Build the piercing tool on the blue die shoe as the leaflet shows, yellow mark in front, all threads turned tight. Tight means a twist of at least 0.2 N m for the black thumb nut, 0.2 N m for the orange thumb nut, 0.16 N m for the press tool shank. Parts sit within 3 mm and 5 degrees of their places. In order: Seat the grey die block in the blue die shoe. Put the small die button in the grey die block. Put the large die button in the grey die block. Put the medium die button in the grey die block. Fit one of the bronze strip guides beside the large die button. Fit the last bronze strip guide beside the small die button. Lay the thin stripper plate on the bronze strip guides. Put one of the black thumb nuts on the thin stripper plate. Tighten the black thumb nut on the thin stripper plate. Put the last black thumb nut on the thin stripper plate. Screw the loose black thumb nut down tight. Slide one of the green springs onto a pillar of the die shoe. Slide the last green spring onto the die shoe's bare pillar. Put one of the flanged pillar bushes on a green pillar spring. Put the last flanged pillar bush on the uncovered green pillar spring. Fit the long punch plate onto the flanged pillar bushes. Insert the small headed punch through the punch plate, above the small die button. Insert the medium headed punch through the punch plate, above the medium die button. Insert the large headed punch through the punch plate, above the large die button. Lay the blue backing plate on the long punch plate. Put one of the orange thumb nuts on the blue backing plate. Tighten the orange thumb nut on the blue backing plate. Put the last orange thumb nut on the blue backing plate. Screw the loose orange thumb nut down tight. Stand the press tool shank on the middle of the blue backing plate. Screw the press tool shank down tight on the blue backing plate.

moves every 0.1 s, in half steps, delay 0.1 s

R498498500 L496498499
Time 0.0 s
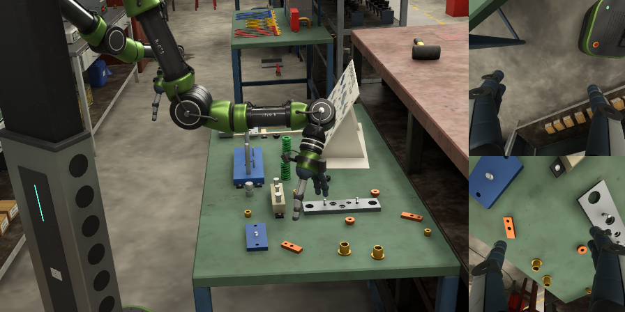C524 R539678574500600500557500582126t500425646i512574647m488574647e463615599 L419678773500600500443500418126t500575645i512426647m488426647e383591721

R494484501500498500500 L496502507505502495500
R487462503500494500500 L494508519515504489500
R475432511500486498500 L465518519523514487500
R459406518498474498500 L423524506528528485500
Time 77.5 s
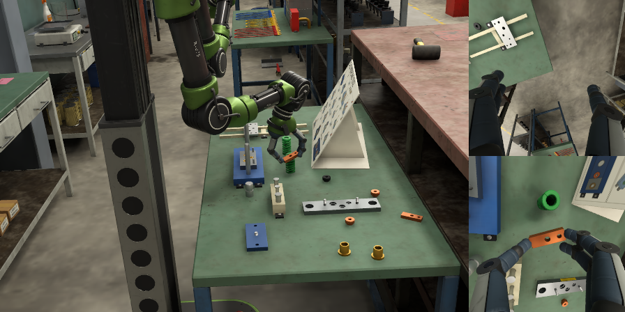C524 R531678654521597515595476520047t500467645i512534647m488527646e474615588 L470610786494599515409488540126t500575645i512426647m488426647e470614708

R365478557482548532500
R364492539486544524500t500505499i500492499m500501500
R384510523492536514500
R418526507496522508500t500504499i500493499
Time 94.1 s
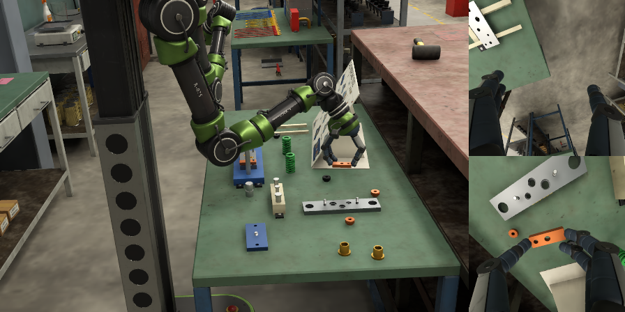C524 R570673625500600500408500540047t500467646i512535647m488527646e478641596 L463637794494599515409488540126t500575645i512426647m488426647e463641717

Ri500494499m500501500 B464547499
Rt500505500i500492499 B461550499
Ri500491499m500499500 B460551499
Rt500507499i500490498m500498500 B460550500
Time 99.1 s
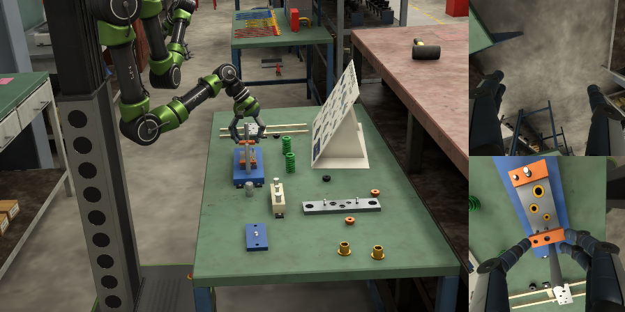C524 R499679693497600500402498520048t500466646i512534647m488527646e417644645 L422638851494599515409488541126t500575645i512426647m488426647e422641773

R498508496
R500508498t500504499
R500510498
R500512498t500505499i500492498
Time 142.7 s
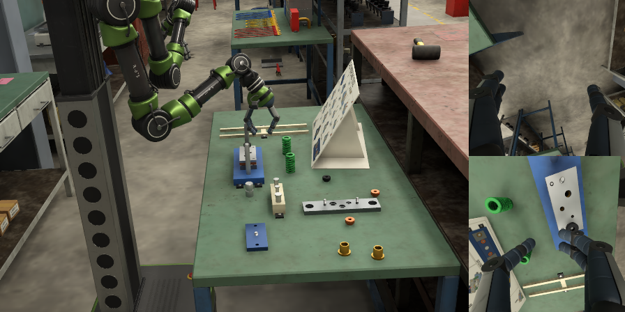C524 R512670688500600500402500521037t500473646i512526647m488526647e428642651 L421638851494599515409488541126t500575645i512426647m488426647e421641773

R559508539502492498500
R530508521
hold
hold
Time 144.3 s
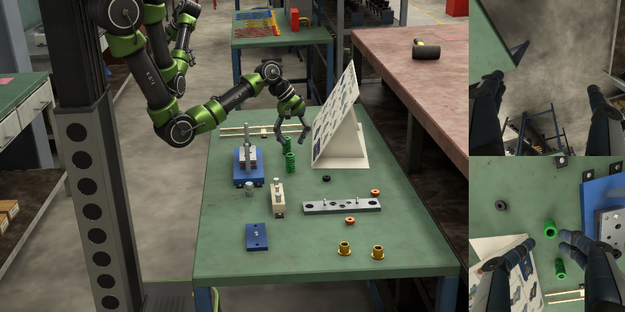C524 R536671666500600501401500515037t500473646i512526647m488526647e447639624 L429637820494599515409488541126t500575645i512426647m488426647e429641740

B508468500
B505481500
hold
hold
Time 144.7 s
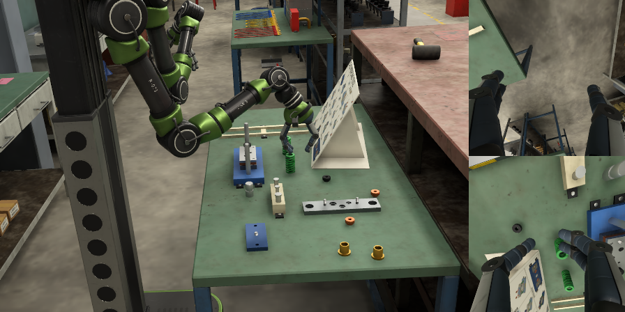C524 R540671649500600501401500515037t500473646i512526647m488526647e450639610 L433637803494599515409488540126t500575645i512426647m488426647e433641726

hold
hold
hold
hold
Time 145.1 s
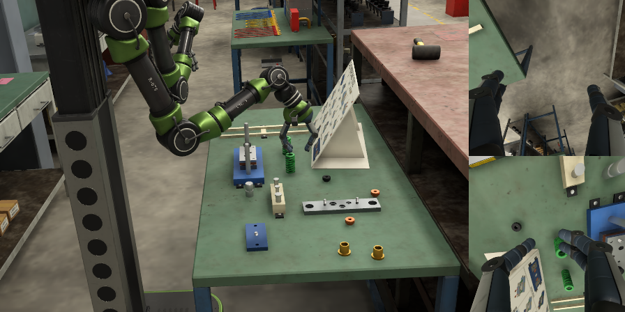C524 R539671651500600500401500515037t500473646i512526647m488526647e451639610 L433638805494599515409488541126t500575645i512426647m488426647e433641726

hold
hold
hold
hold
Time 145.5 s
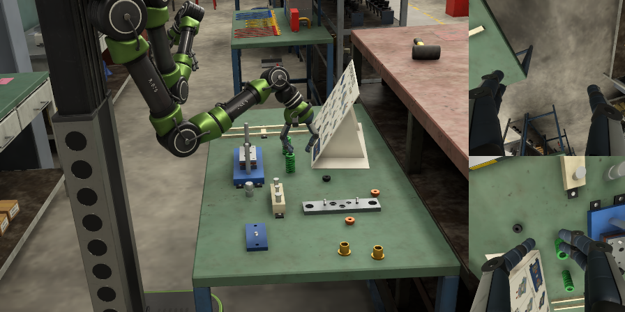C524 R540671649500600500401500515037t500473646i512526647m488526647e451639610 L433638803494599515409488541126t500575645i512426647m488426647e433641726

hold
hold
R514506494500502500500
R532516493
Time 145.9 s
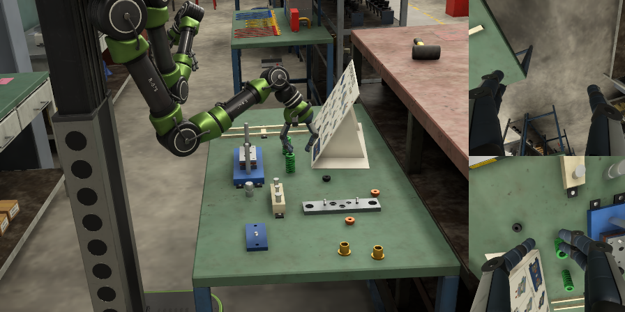C524 R540671650500600500401500515037t500473646i512526647m488526647e451639610 L433638804494599515409488540126t500575645i512426647m488426647e433641726

R556536493500498500500
R572556491500492500500
R580566493500482500500
R580564495500476498500
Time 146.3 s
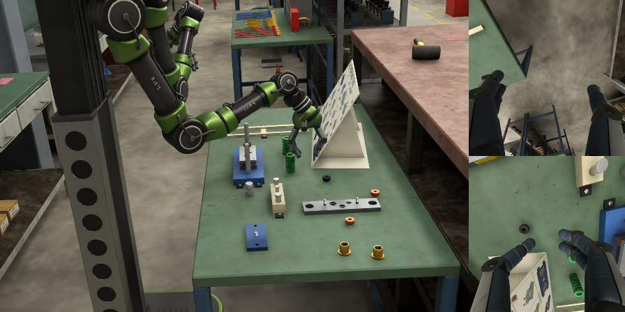C524 R548676649500600500401500514037t500473646i512526647m488526647e456637611 L433638804494599515409488541126t500575645i512426647m488426647e433641726

R560554497502478498500
R536544497502486498500
R514528498
hold
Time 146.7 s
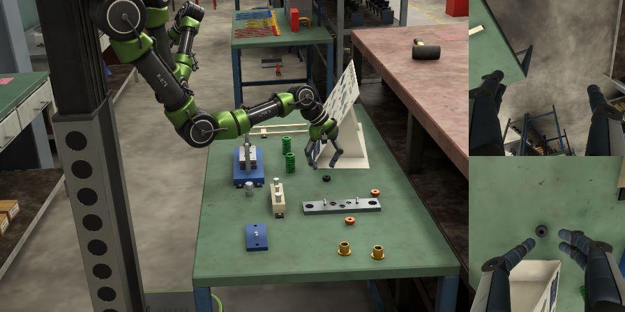C524 R559687649499600500400499502037t500473646i512526647m488526647e463634612 L433638804494599515409488541126t500575645i512426647m488426647e433641726

hold
hold
hold
hold
hold
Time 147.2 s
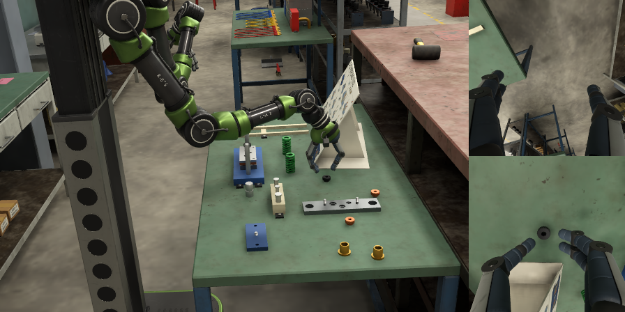C524 R560688648500600500400500501037t500473646i512526647m488526647e464633612 L433638804494599515409488541126t500575645i512426647m488426647e433641726

R504516496
R510534494
R510544494
R506542496
R502528498
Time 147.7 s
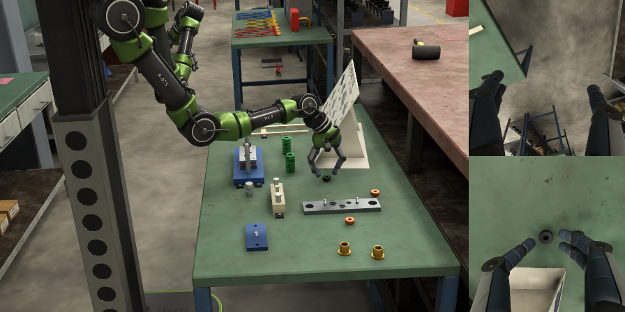C524 R561693648500600500400500501037t500473646i512526647m488526647e465633612 L433638804494599515409488541126t500575645i512426647m488426647e433641726

R498514498
hold
hold
Rt500505500i500495500m500495500
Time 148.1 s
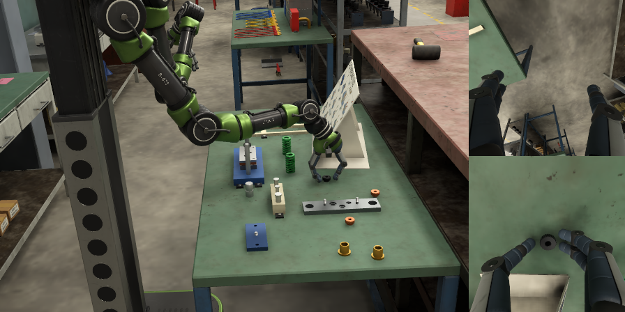C524 R562697648500600500400500501037t500473646i512526647m488526647e465633612 L433638804494599515409488541126t500575645i512426647m488426647e433641726

Rt500506500i500494500m500494500
Rt500506500i500494500m500494500
Rt500506500i500494500m500494500
Rt500506500i500494500m500494500
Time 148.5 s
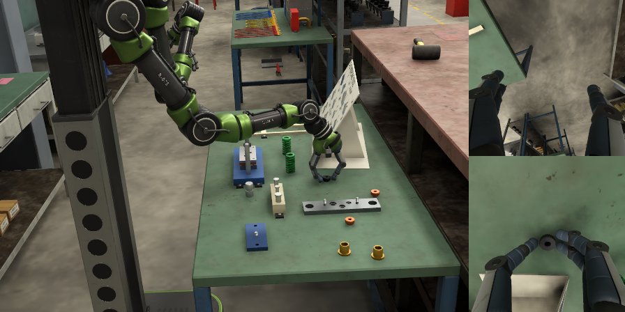C524 R562697648500600500400500501028t500477646i512522647m488522647e465633612 L433638804494599515409488541126t500575645i512426647m488426647e433641726

Rt500506500i500494500m500494500
Rt500501499i500494499m500499499
Rt500504499i500497499m500496499
Rt500509496i500495497m500493497
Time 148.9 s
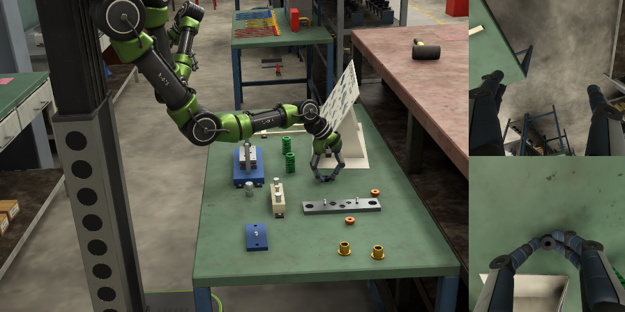C524 R562697648500600500400500501018t500482646i512516647m488518648e465633612 L433638804494599515409488541126t500575645i512426647m488426647e433641726

Rt500512495i500493497m500491497
Rt500511496
Rm500491497
hold
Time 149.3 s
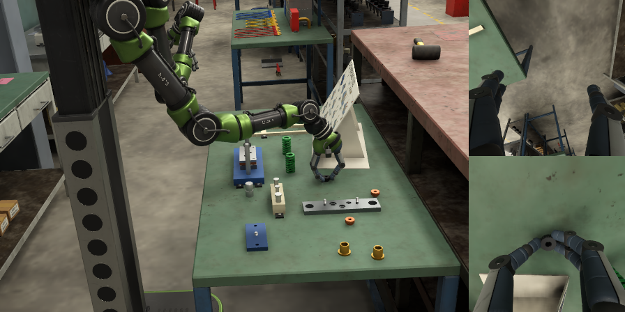C524 R561697648500600500400500501016t500484645i512516646m488517647e465633612 L433638804494599515409488541126t500575645i512426647m488426647e433641726

hold
R502476500
R504456500
R502448500
R496456498
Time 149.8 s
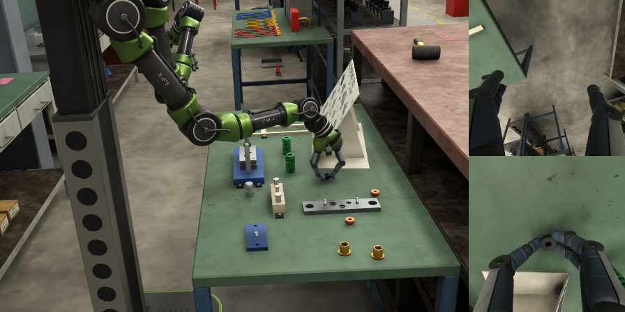C524 R562694648500600500400500501016t500484645i512516646m488517647e465632612 L433638804494599515409488541126t500575645i512426647m488426647e433641726

R494472496
R494484496
hold
hold
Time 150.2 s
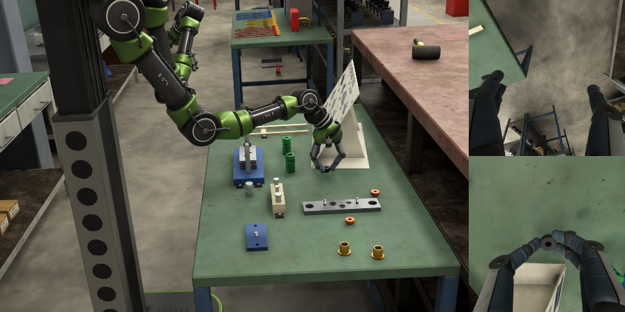C524 R562688648500600500400500501016t500484645i512516646m488517647e465633612 L433638804494599515409488541126t500575645i512426647m488426647e433641726

hold
B499500500
B491498501
B477496502
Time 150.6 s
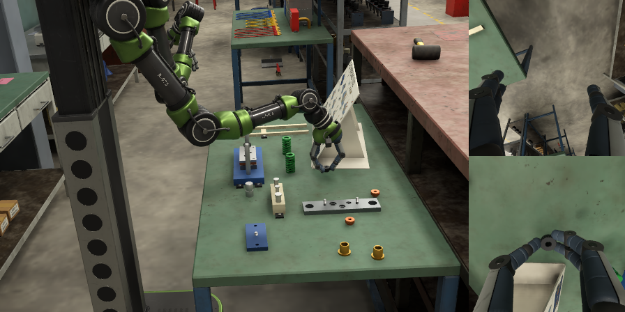C524 R561688648500600500400500501016t500484645i512516646m488517647e465633612 L433638804494599515409488540126t500575645i512426647m488426647e433641726

B468495502
B470496502
B482497502
hold
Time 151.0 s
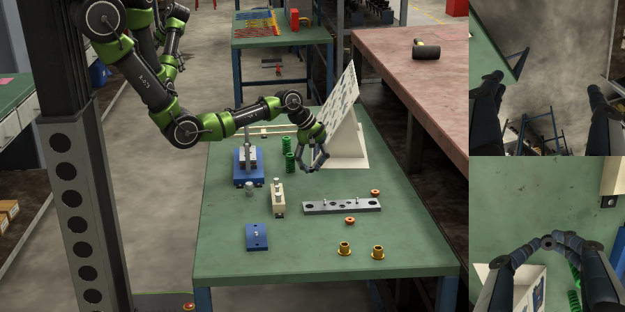C524 R547687647501600500400501501016t500484645i512516646m488517647e453633611 L417637802494599515409489540126t500575645i512426647m488426647e421641725

hold
hold
hold
hold
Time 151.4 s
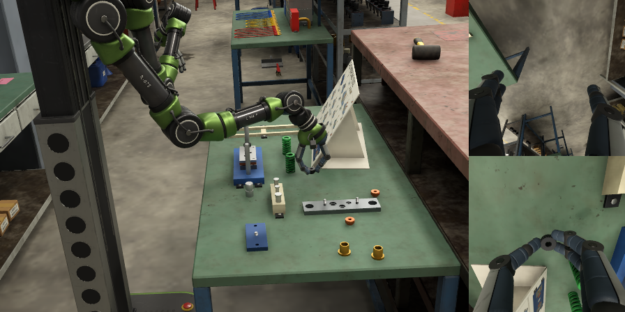C524 R550689647499600500400499501016t500484645i512516646m488517647e453633611 L421638802493599515409488540126t500575645i512426647m488426647e420641724

hold
R492494498
hold
hold
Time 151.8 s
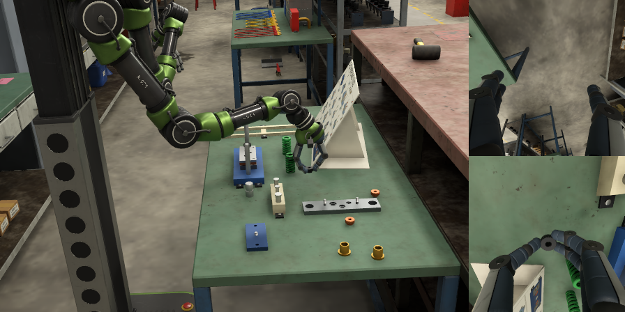C524 R548688647500600500400500500016t500484645i512516646m488517647e452633611 L418638802494599515409488540126t500575645i512426647m488426647e419641724

hold
hold
hold
R482480498500504500500
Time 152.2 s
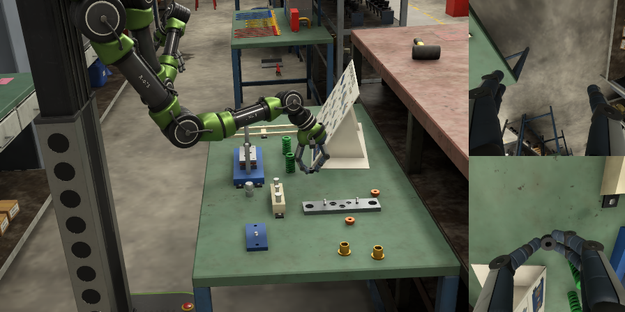C524 R549688647500600500400500501016t500484645i512516646m488517647e453633611 L419638802494599515409488540126t500575645i512426647m488426647e420641724

R466464500500508500500
R442448511500516502500
R418440525500522502500
R404438547500526502500i500492497m500489496
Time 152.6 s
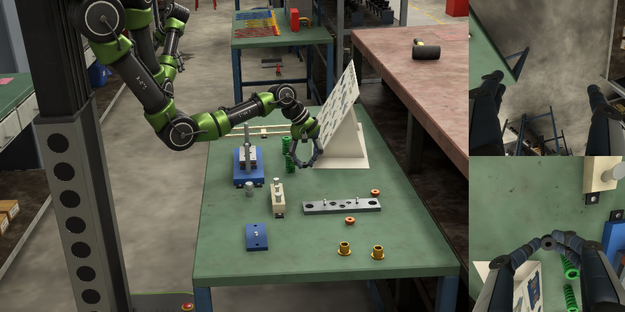C524 R543682648499600500400499506016t500484645i512516646m488517647e449634610 L419638802494599515409488540126t500575645i512426647m488426647e419641724

R397442565500528502500t500511496i500491497m500488496
R393452579500524504500t500513495i500490496m500487495 L498498498
R391462587500518504500
R387476583500506504500i500491497
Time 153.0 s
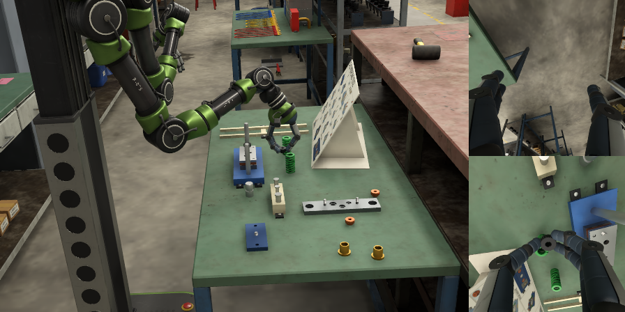C524 R525673660499600501402499521015t500484645i512515646m488517647e441637613 L419638802494599515409488540126t500575645i512426647m488426647e419641724

R383492569500492504500
R382512533500474504500
R394526501502462502500
R424536483502466502500
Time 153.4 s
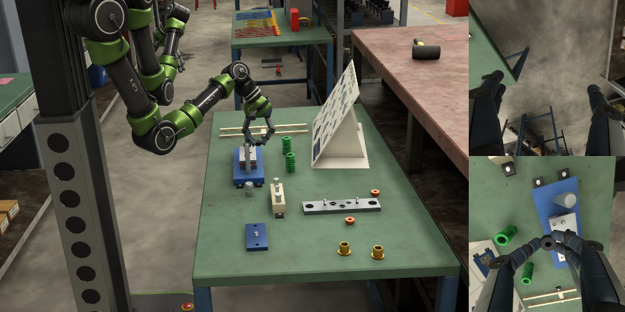C524 R508672670497600501402497518015t500484645i512515646m488517647e433639614 L419638802494599515409488540126t500575645i512426647m488426647e420641724

R456538482502476502500
R480528488
hold
hold
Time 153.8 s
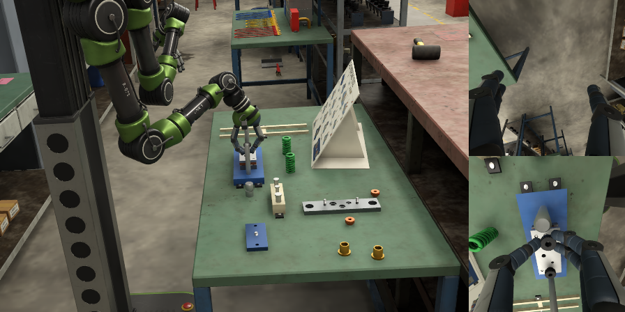C524 R498678667496600501400496501015t500484645i512515646m488517647e425642606 L419638802494599515409488540126t500575645i512426647m488426647e420641724

hold
hold
hold
hold
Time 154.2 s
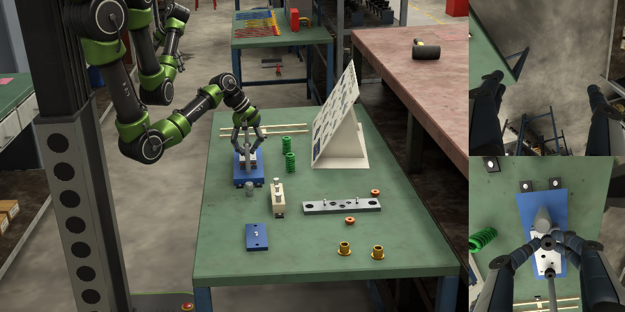C524 R498678667496600501400496501015t500484645i512515646m488517647e425642606 L419638802494599515409488540126t500575645i512426647m488426647e420641724

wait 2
R500502500
R502504498502500498500
R502508498504500498500
R502510496
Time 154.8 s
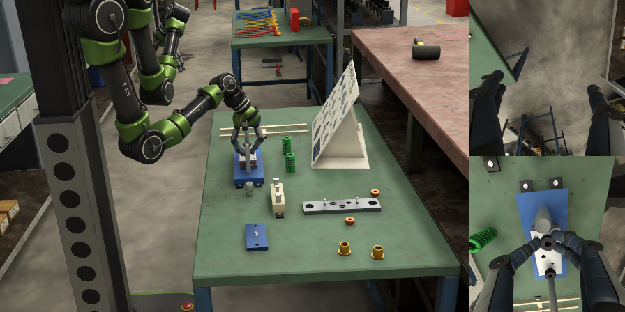C524 R499679668496600501400496501015t500484645i512515646m488517647e425642606 L419638802494599515409488540126t500575645i512426647m488426647e420641724

R500512498
R498512498
R498510498
hold
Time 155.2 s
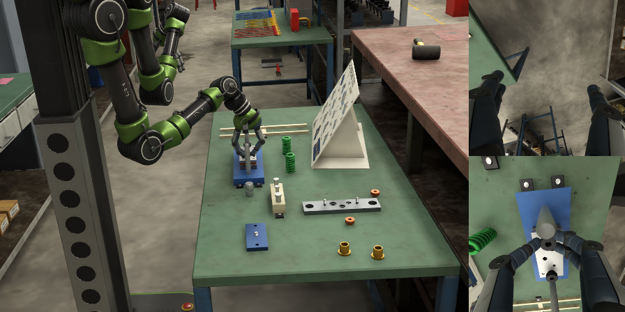C524 R499681667497600503400497501015t500484645i512515646m488517647e424642605 L419638802494599515409488540126t500575645i512426647m488426647e420641724

hold
Rt500511496i500492497m500488495
R498502498t500505498i500496499m500495498
Rt500499500i500501500m500501500
Rt500498500i500502500m500502500
Rt500497500i500503500m500503500
Rt500497500i500504500m500504500
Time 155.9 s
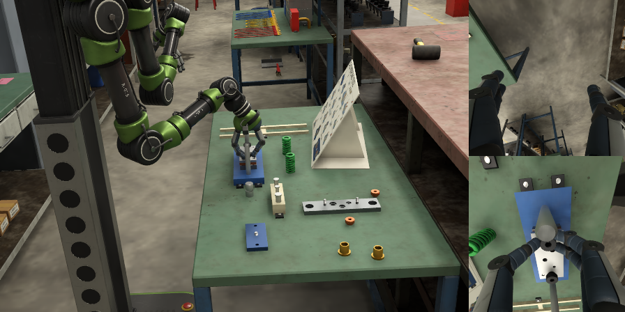C524 R499682667497600503400497501019t500482645i512516646m488518647e424642605 L419638802494599515409488540126t500575645i512426647m488426647e420641724

Rt500491500i500510500m500509500
Rt500486500i500515500m500513500
hold
hold
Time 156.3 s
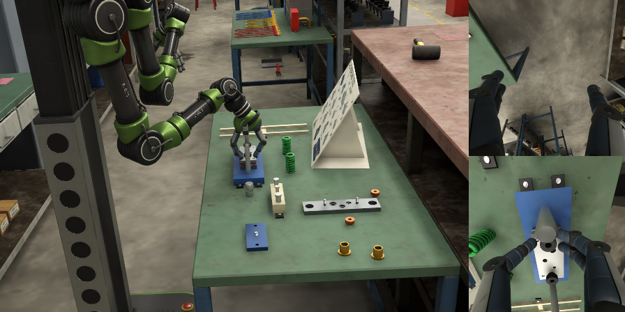C524 R499682667497600503400497501031t500475645i512523646m488525647e424642605 L419638802494599515409488540126t500575645i512426647m488426647e420641724

hold
hold
R498498498
R484494498498500496500
R462488500496500494500
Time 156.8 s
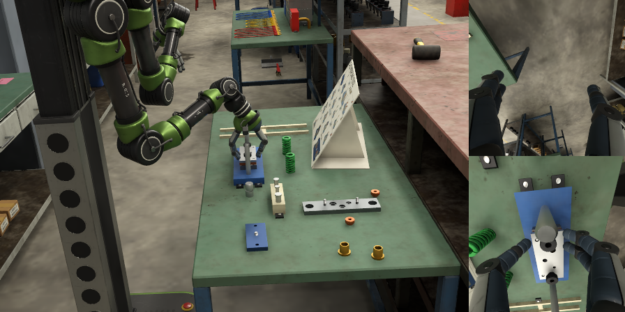C524 R499682667497600503400497501050t500466645i512533646m488533647e424642605 L419638802494599515409488540126t500575645i512426647m488426647e420641724

R452488488496500494500
R456492472
R456496466
R450498477t500505500
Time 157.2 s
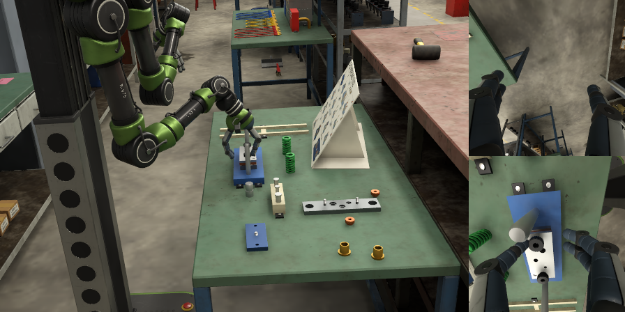C524 R493680666500600501400500501055t500461646i512533646m488533647e420643602 L419638802494599515409488540126t500575645i512426647m488426647e420641724

R448500501t500507500
R454500526t500507500
R478500544t500505499
R505500550t500501500
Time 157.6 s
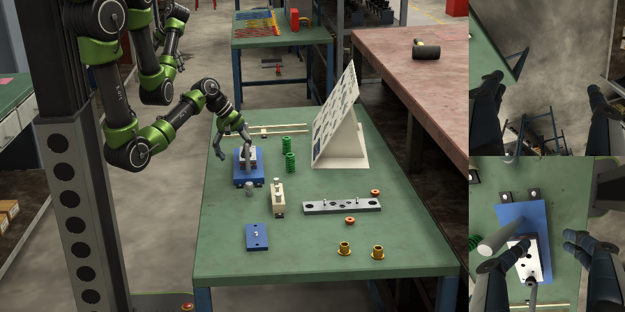C524 R485680665500600500400500501050t500466646i512533646m488533647e416644598 L419638802494599515409488540126t500575645i512426647m488426647e420641724

R526500538t500499500
R542500520500500500500t500498500
R544498494
R540498470t500495501
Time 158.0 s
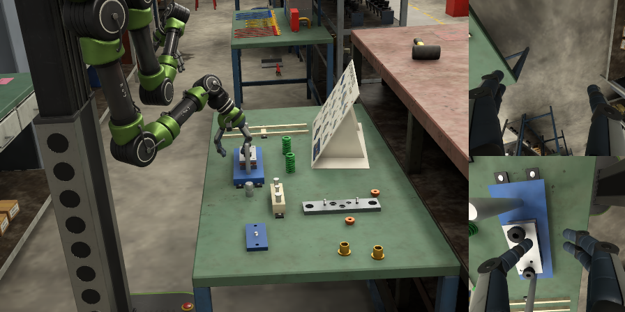C524 R488680672500600500400500501046t500470645i512533646m488533647e420643604 L419638802494599515409488540126t500575645i512426647m488426647e420641724

R522500450t500491501
R499502434t500488502
R471508438t500493501
R454510462
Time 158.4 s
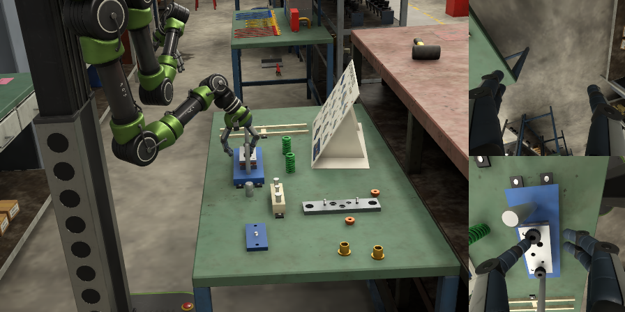C524 R493679668501600501400501500052t500465645i512533646m488533647e420643602 L419638803494599515409488540126t500575645i512426647m488426647e419641724

R450508497
R456502526t500502500
R479500546t500503500
R503498556t500503500
